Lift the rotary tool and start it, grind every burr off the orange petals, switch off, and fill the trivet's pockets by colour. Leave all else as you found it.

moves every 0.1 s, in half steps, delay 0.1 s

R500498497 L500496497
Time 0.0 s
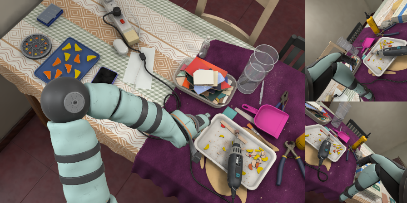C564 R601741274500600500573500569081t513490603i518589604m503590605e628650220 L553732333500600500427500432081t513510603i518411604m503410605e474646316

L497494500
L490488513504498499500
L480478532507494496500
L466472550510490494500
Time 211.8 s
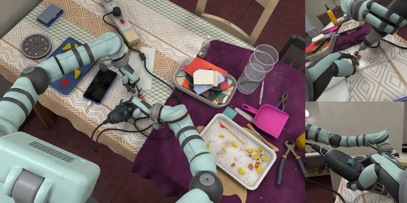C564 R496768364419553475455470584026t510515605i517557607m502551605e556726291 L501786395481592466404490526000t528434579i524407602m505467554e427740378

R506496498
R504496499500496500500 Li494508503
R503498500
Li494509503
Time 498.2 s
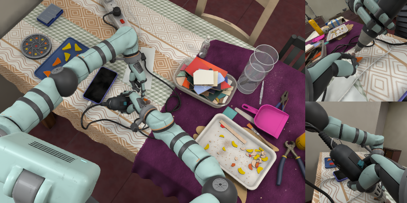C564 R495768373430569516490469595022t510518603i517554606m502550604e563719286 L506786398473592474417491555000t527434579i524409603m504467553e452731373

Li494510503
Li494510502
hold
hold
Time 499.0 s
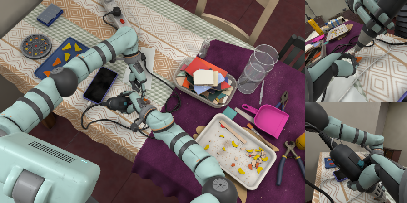C564 R495767373430569516490469595022t510518603i517554606m502550604e563719286 L506786398472592474417491555000t527434579i524408602m504467553e452731373

hold
hold
hold
hold
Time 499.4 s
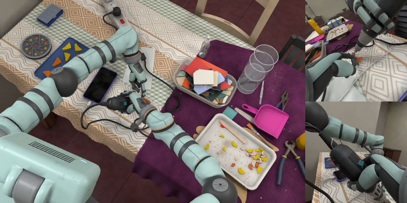C564 R495767373430569516490469595022t510518603i517554606m502550604e563719286 L506786398472592474417491555000t527434579i524408602m504467553e452731373

hold
R501496502 Li494511503
hold
hold
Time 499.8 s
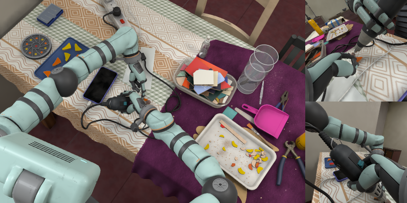C564 R495767373430569516490469595022t510518603i517554606m502550604e562719286 L506786398472592474417491555000t527434579i524408602m504467553e452731373

Li494511504
hold
Li494510503
hold
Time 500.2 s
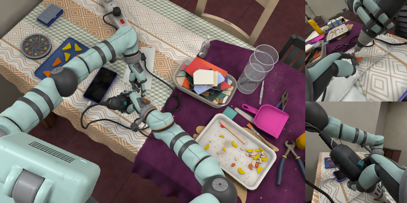C564 R495767374430569516490469595022t510518603i517554606m502550604e562719286 L506786398472592474417491555000t527434579i524408602m504467553e452731373

Li494509503
Li494510503
hold
Li494509503
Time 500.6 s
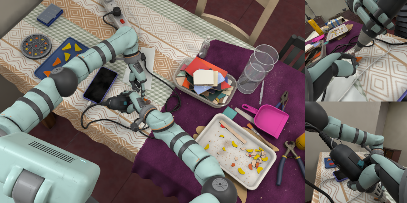C564 R495767374430569516490469595022t510518603i517554606m502550604e562719286 L506786398472592474417491555000t527434579i524408602m504467553e452731373

hold
Li494510503
hold
R501496502500498500500 Li494510502
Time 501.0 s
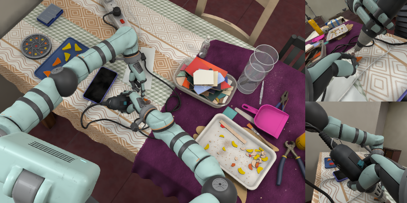C564 R495767374430569516490469595022t510518603i517554606m502550604e562719286 L506786398472592474417491555000t527434579i524407602m504467553e452731373

hold
Li494509502
Li494510503
hold
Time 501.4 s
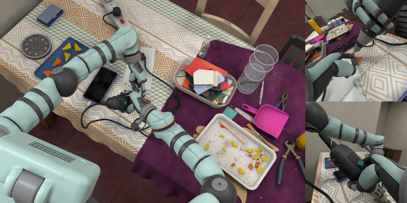C564 R495767374430569515490469595022t510518603i517554606m502549604e562719287 L506786398472592474417491555000t527434579i524408602m504467553e452731373

hold
Li493510503
hold
hold
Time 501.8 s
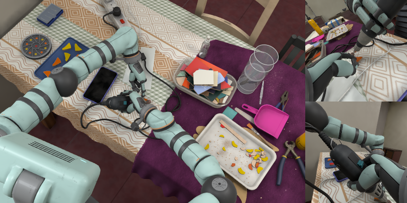C564 R495767374430569515490469594022t510518603i517554606m502549604e562719287 L506786398472592474417491555000t527434579i524407602m504467553e452731373

hold
hold
hold
hold
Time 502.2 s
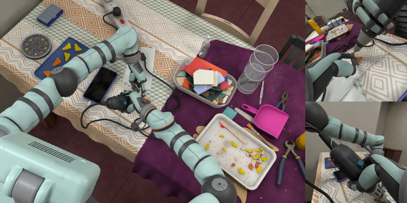C564 R495767374430569515490469594022t511518603i517554606m502549604e562719287 L506786398472592474417491555000t527434579i524407602m504467553e452731373

R503498500 Li493511503
hold
R502496499
hold
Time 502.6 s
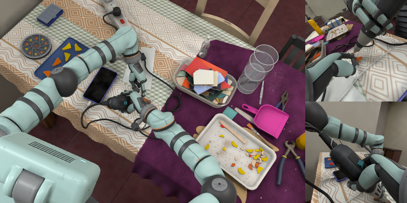C564 R495768374430569515490469595022t510518603i517554606m502549604e562719287 L506786398472592474417491555000t527434579i524407602m504467553e452731373

R503492497t503510498
R508490494
R517484480499496498500t504510498 Li493511504
R528476465497494497500t504510499
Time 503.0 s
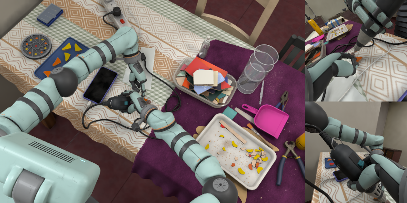C564 R496767373430569515490469594022t511518603i517554606m502549604e563718286 L506786398472592474417491555000t527434579i524407602m504467553e452731373

R541470449496490495500
R552466438495488497500 L495512494i493510503
R557464434495486497500 L496504495
R557464431493484495500 L495492497
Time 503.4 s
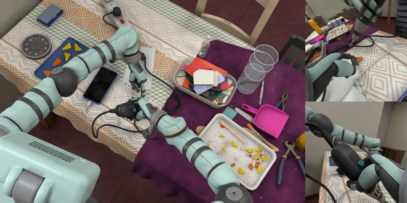C564 R504762363430571509483471594022t513517603i517554606m502549604e570709278 L506786398472592474417491555000t527434579i524408602m504467553e451732373

R555462432492484496500e527454445 L496480495508492506500
R552462432492486496500e525460442 L496472493510480505500i496507501
R550464432493486495500e519458445 L498476488513464502500i502500500
R545466436493486495500e512462453 L503486485514450501500i505494498
